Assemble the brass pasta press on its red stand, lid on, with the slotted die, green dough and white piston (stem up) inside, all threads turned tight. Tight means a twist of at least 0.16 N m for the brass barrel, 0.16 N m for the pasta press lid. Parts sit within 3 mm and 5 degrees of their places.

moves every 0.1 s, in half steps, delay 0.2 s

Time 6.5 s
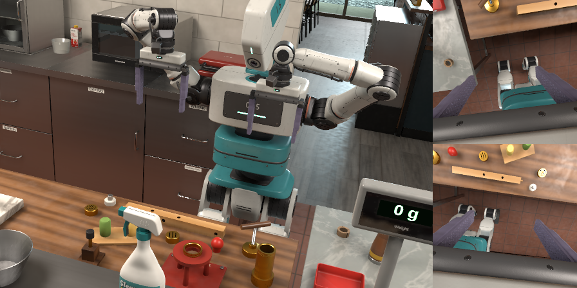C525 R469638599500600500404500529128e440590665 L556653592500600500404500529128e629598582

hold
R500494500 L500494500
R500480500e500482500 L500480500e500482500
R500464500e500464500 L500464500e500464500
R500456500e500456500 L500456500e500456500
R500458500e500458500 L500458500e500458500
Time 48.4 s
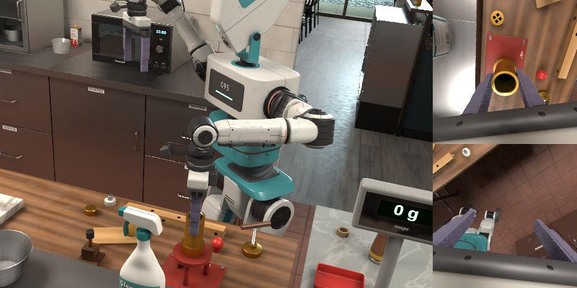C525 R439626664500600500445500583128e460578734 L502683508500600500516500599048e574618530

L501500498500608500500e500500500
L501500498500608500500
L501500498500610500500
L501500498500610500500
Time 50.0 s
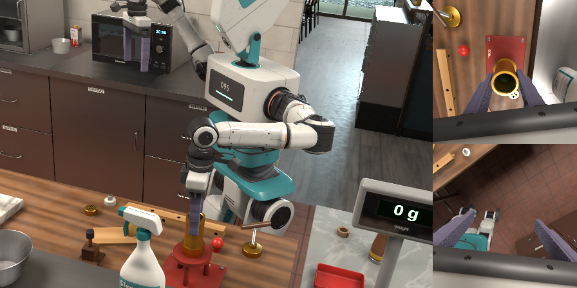C525 R440626664500600500445500583128e460578733 L502683508500600500469500405048e574621529

L497500501500610500500
L497500501500610500500
L497500501500610500500
L497500501500610500500e500500500
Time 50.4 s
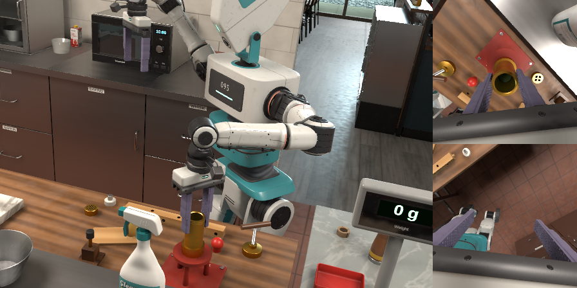C525 R439626664500600500445500583128e460578734 L502684508500600500405500468048e574622529

L497500501500608500500
L499500502500608500500
L499500502500608500500
L499500502500608500500e500500500
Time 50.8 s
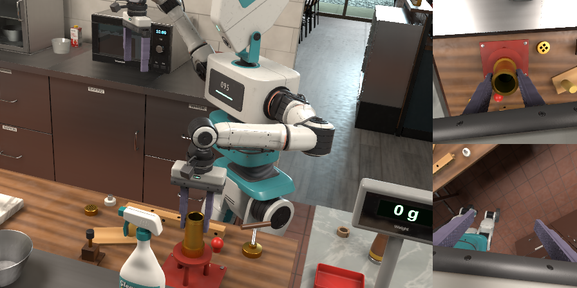C525 R439626664500600500445500583128e460578734 L502684508500600500408500539048e574623529

L500500500500602500514
L500500500500564500500
L500500500500516500500
L500500500500460500500
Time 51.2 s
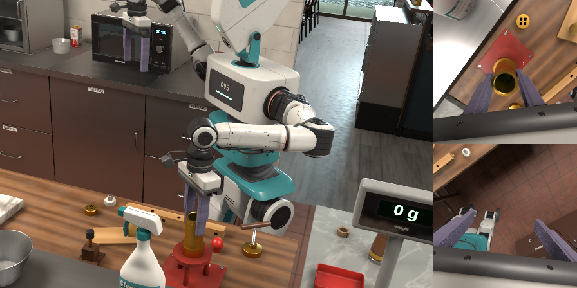C525 R439626664500600500445500583128e460578734 L502684508500600500454500589048e574623529

L500500500500416500500
L500500500500398500500e502496501
L500500500500396500500
L500500500500396500500
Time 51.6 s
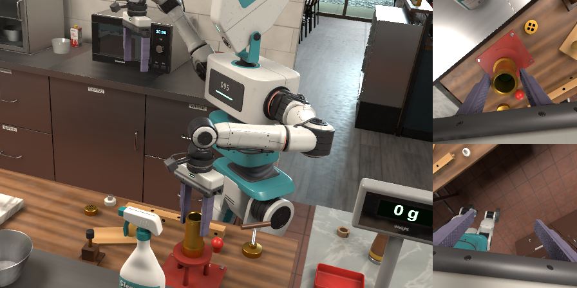C525 R439626664500600500445500583128e460578734 L502684508500600499411500546062e574623529

L500500500500394500500e504496502
L500500500500394500500
L500500500500396500500
L500500500500396500500
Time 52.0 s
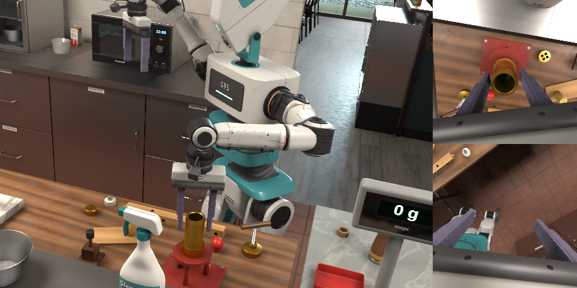C525 R439626664500600500445500583128e460578734 L502684508500600500402500478062e574622529

L500500500499396502500e504492502
L500500500499396502500
L500500500500396500500
L500500500502394501500
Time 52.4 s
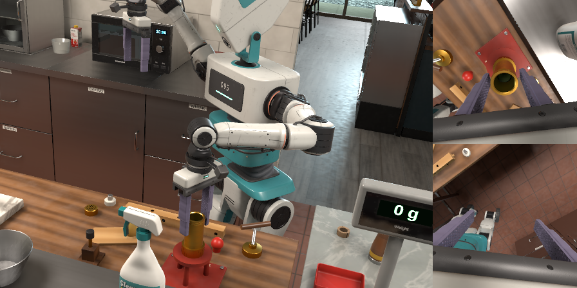C525 R439626664500600500445500583128e460578734 L502684508500600499447499415062e574621529

L500500500500402500460
L500500500500440500460
L500500500500478500460
hold
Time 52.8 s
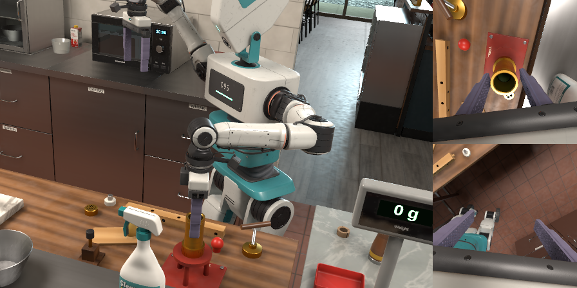C525 R439626664500600500445500583128e460578734 L502684508500600500512500401052e574621529

L501500498500500500490
L501500498500500500490
L501500498500500500490
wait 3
L501500498500542500500e504494502
L501500498500584500500
L501500498500598500500
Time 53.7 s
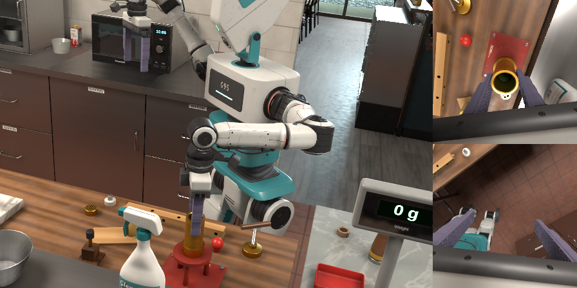C525 R439626664500600500445500583128e460578734 L502684508500600500500500400049e574621529

L501500498500598500500
L501500498500598500500
L501500498500598500500
L501500498500590500500e502498501
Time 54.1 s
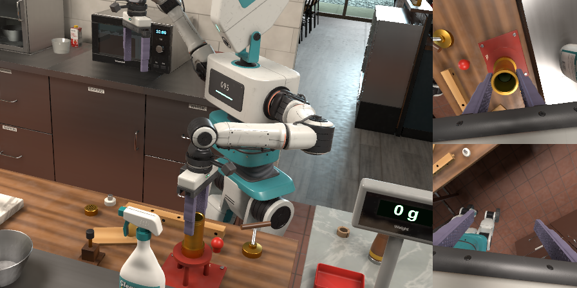C525 R439626664500600500445500583128e460578734 L502684508500600500440500420049e574622529

L499500497500582500500
L499500497500578500500
L499500497500578500500
L499500497500578500500
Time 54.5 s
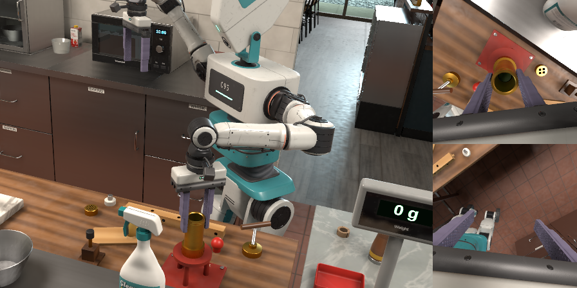C525 R439626664500600500445500583128e460578734 L502684509500600500404500473049e574622529

L500500500500580500500
L499500502500584500500
L500500500500576500500e502496501
L500500500500548500500
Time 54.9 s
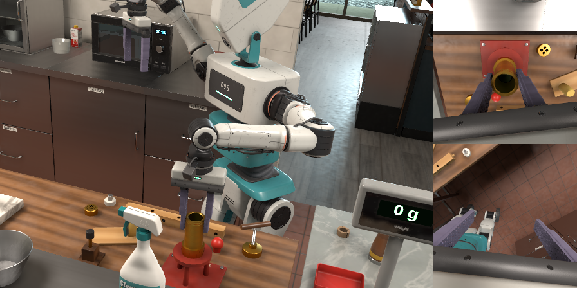C525 R439626664500600500445500583128e460578734 L502684508500600500406500535049e574623529

L500500500500520500500
hold
hold
L500500500500504500513
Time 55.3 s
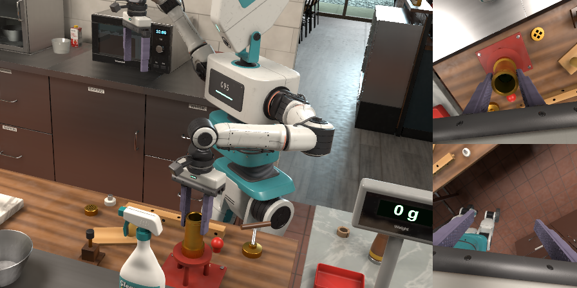C525 R439626664500600500445500583128e460578734 L502684508500600500415500553049e574622529

hold
hold
hold
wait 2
L500492500500498500500
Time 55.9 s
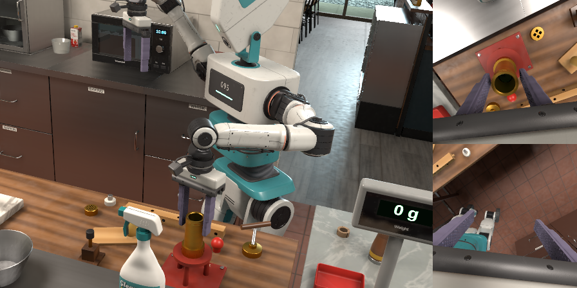C525 R439626664500600500445500583128e460578734 L502684508500600500416500554062e574622529

L500476500500494500500
L495454507500486500500
L488436517500480500500
L471444535500474500494
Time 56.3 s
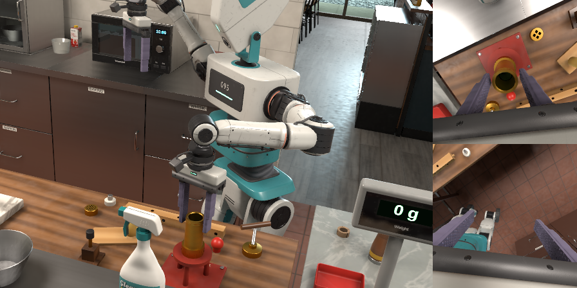C525 R439626664500600500445500583128e460578734 L501679509500600500413500549062e573621529

L448472562500470500500
L431498581500466500500
L422514592500464500500e438484512
L420518596500464500500
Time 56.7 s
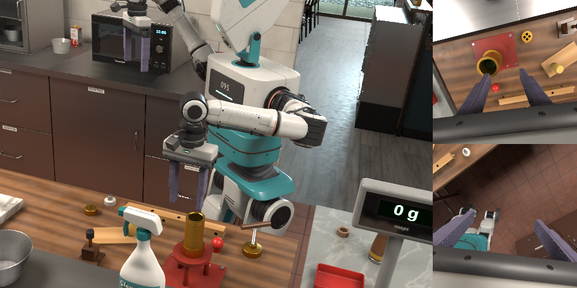C525 R439626664500600500445500583128e460578734 L489672523500600500403500525056e564617531

L419518598502462501500
L419520598501462503500
L420520596499462502500
L418518597502462501500e416492541
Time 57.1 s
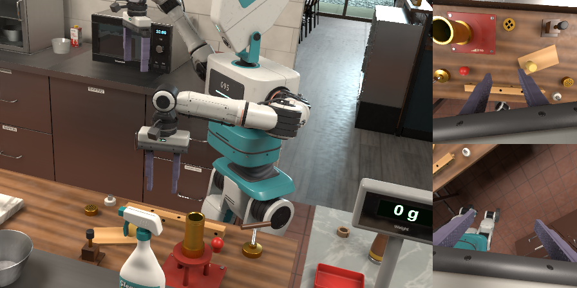C525 R439626664500600500445500583128e460578734 L473676542500600499400500501056e547614535

L418518597502462501500
L420520596499462502500
L420520596501462503500
L420520596501462503500
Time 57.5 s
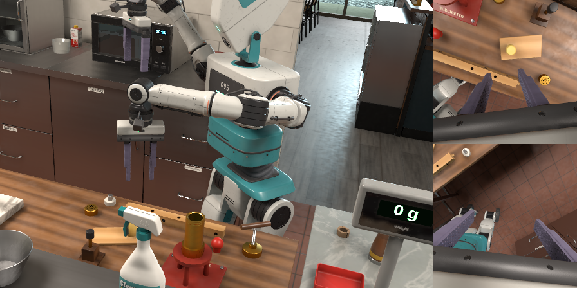C525 R439626664500600500445500583128e460578734 L453681566501600499405500468056e527614546

L420522596499462502500
L425536589499462502500
L436562575499462502500
L455586548499464502500
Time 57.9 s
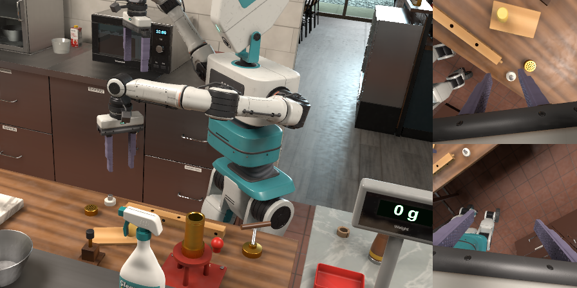C525 R439626664500600500445500583128e460578734 L436688587501600500418500442056e509617564

L477602523501466503500
L493592506501472503500
L498564499499482502500
L499534497499490502500
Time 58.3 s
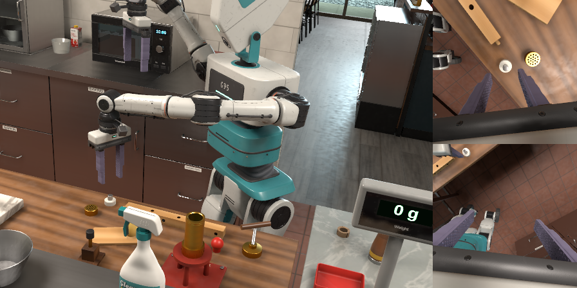C525 R439626664500600500445500583128e460578734 L431707592501600500434500425056e503628572

L501512498
hold
hold
hold
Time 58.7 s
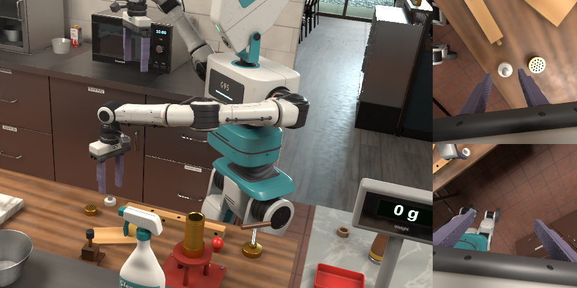C525 R439626664500600500445500583128e460578734 L431710591500600500436500423056e503631571

L498516499500500500474
L498530499
L500534500
L500526500
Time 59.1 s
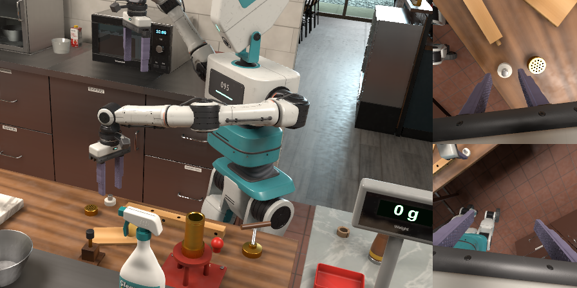C525 R439626664500600500445500583128e460578734 L431714591500600500436500423056e502633572

L500516500
hold
hold
L500500500500500500470
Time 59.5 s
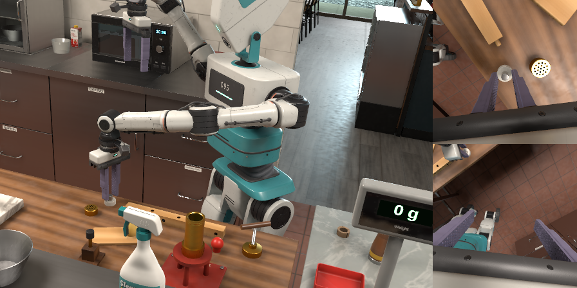C525 R439626664500600500445500583128e460578734 L431717591500600500436500423030e502635572

hold
hold
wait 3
L500484500
L500462500
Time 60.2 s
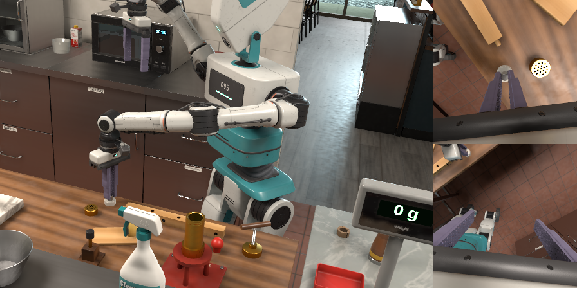C525 R439626664500600500445500583128e460578734 L431717591500600500436500423014e502635572

L501430498e504456495
L504406495e507442494
L514392482
L528392466
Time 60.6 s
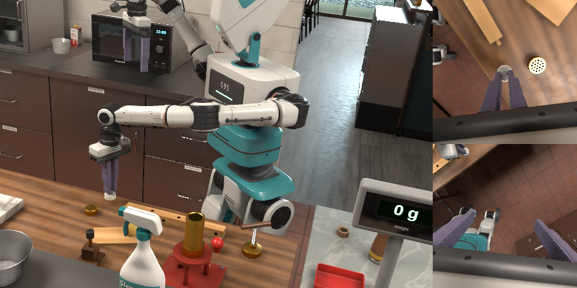C525 R439626664500600500445500583128e460578733 L431703591499600499436499423014e504626571

L547410444
L564432425
L574454412
L576470407
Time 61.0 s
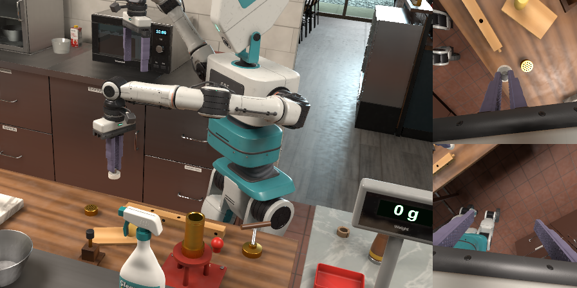C525 R439626664500600500445500583128e460578734 L439685582499600499436499423014e514614559

L579478406
L579478406
L578476408e581490451
L578476408e582490458
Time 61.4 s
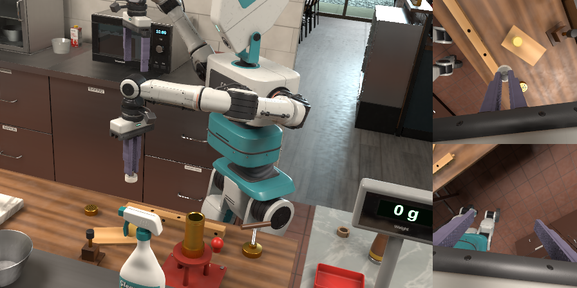C525 R439626664500600500445500583128e460578734 L458677559499600500436499423014e533611543

L579476406
L577476405501500498500
L577476405
L577476405
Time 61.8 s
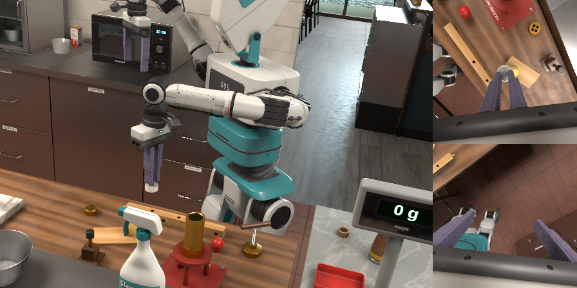C525 R439626664500600500445500583128e460578734 L476672538499600500436500423014e551611535

L578476408
L575476411e556500492
L566480420
L555486435
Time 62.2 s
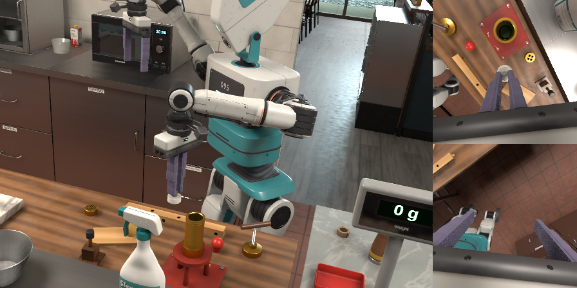C525 R439626664500600500445500583128e460578734 L493666518499600501436500423014e566612532

L533502460
L514514482
L503512493
L501504498
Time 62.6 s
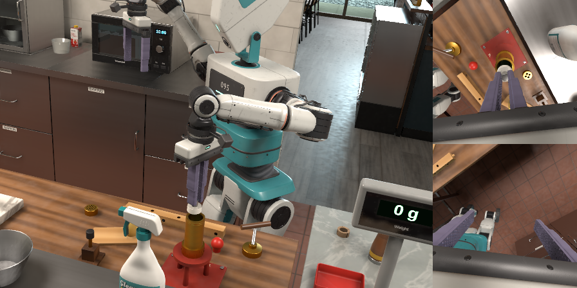C525 R440626664500600500445500583128e460578734 L501666508500600500436500423013e572614531

hold
hold
hold
L500504500
L499510502
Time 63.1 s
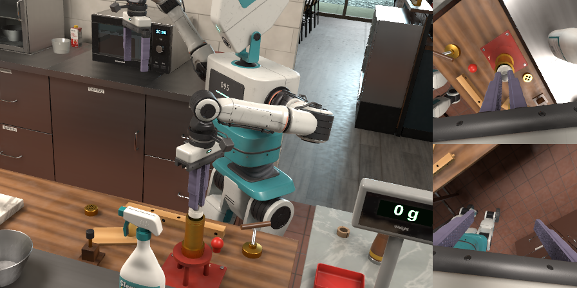C525 R439626664500600500445500583128e460578734 L502667508500600500436500423013e572614531

L501512503
L500512500
L500510500
L500510500
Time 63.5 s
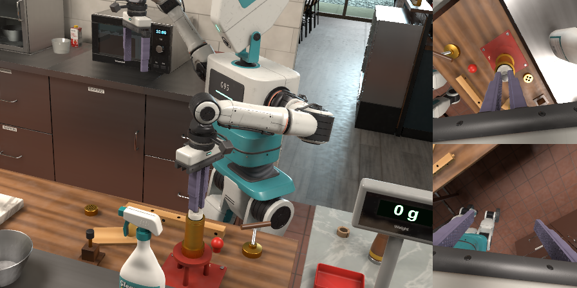C525 R439626664500600500445500583128e460578734 L502669508500600500436500423013e572615531

L500512500
L500512500
L500510500
L500510500
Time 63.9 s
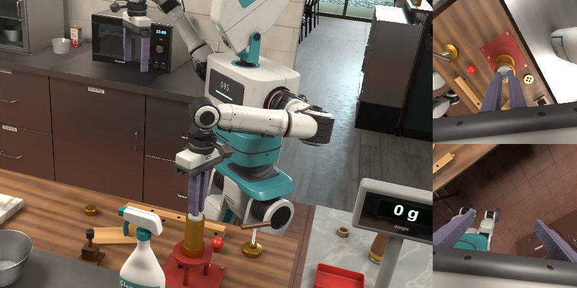C525 R439626664500600500445500583128e460578734 L502672508500600500436500423013e573616530

L500512500
L500512500
L500510500
hold
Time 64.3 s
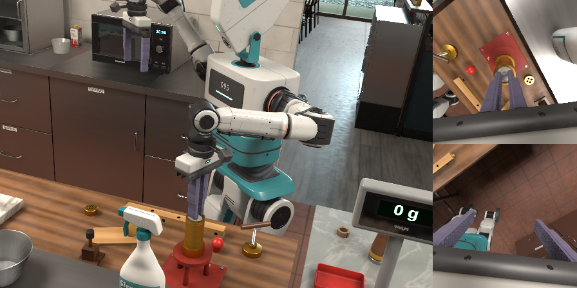C525 R439626664500600500445500583128e460578734 L502674508500600500436500423013e573617530

L500502500500500500515
hold
hold
hold
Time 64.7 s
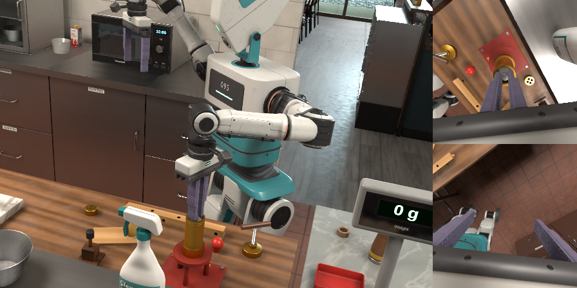C525 R439626664500600500445500583128e460578734 L502675508500600500436500423026e573617530

hold
hold
L502486501500490500500
L508472506500478500540
L528476521500466500540
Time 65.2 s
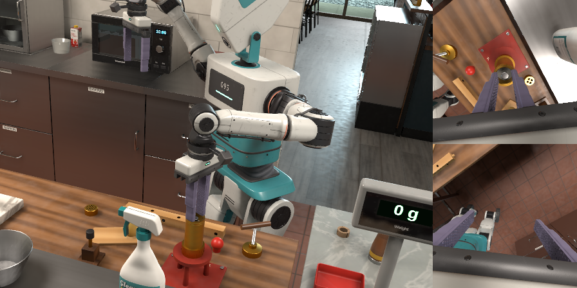C525 R439626664500600500445500583128e460578734 L502673508500600500441500420028e573617530

L552490536500452500540
L578502552500436500540
L595512566500422500529e600528512
L602518571500416500500e601538519
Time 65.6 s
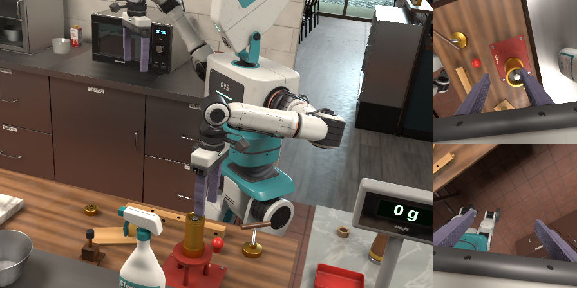C525 R439626664500600500445500583128e460578734 L515671518499600499478499402093e585619531

L603522574503414499500e596548525
L602528571503414499500
L595538566503416499500
L572560550503424499500
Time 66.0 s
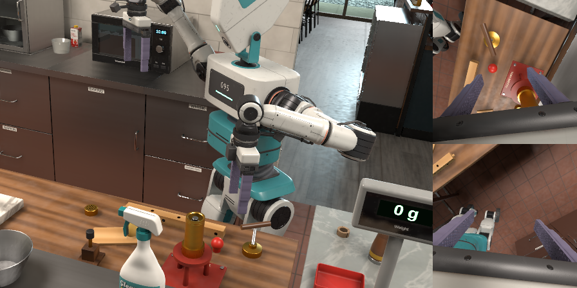C525 R439626664500600500445500583128e460578734 L535676532499600499534499406094e607629537

L544576533503434497500
L521564516503452497500
L507542505501470498500
L502520501500486500500
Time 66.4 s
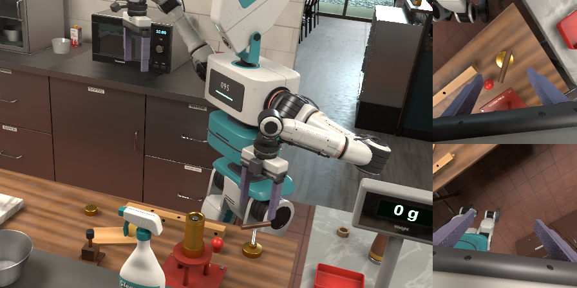C525 R439626664500600500445500583128e460578734 L546690540500600500576500436094e619639544

hold
L500500500
L500500500500500500500
hold
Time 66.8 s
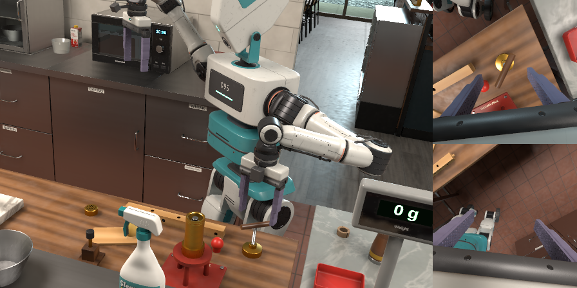C525 R439626664500600500445500583128e460578734 L546692540500600500579500439094e619640544

L500502500500500500479
L500512500
L499528502
L499550502
L500570500
L500580500
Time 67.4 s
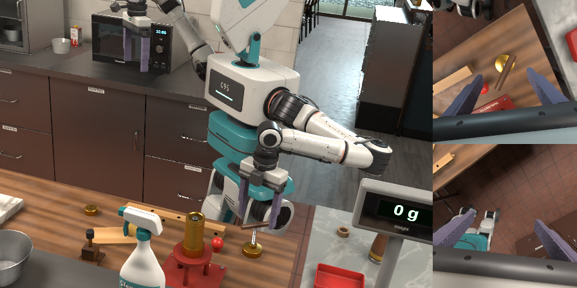C525 R439626664500600500445500583128e460578734 L546699540500600500579500439073e620640545

L500582500
L500574500
L500562500
L500542500
